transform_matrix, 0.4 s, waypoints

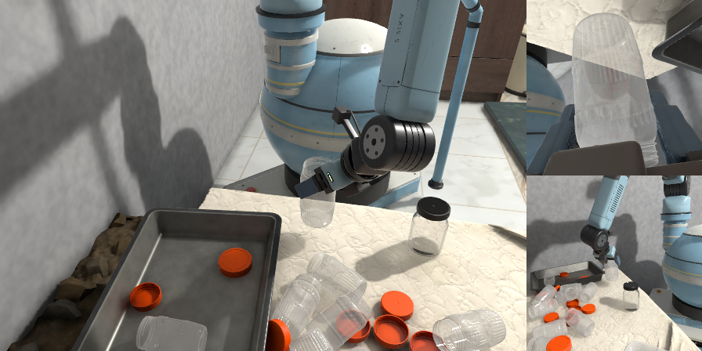R 409 452 134, 8 -71 -70, 99 11 0, 69. Camera 833 977 618, -41 -71 -57, -85 52 -4
matrix: -0.075 0.994 0.078 0.409 0.696 0.108 -0.710 0.452 -0.714 0.001 -0.700 0.134; gripper: 0.069

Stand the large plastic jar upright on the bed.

matrix: -0.077 0.994 0.075 0.408 0.701 0.108 -0.705 0.452 -0.709 -0.002 -0.705 0.092; gripper: 0.066
